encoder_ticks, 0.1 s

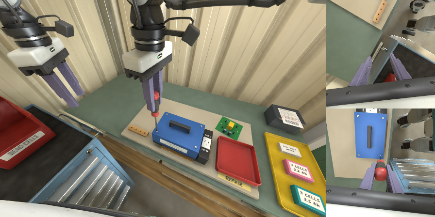R joints 125 -2 -103 77 -53 86 6, 403 75 260, 0 0 -100, -93 37 0, 29. L joints 108 67 -81 106 -76 112 -28, 400 350 257, 1 0 -100, -94 -34 0, 54. Torso joints 376. Base. Head 8 45. Camera 150 11 497, 70 10 -71, 14 -99 0
3473,2023,881,2923,1449,3029,2115,29,3276,2814,1128,3249,1187,3324,1726,54,376,0,0,2048,2138,2561

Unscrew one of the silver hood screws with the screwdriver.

3427,2030,932,2927,1390,3063,1806,0,3275,2813,1128,3247,1187,3324,1725,54,376,0,0,2048,2138,2561
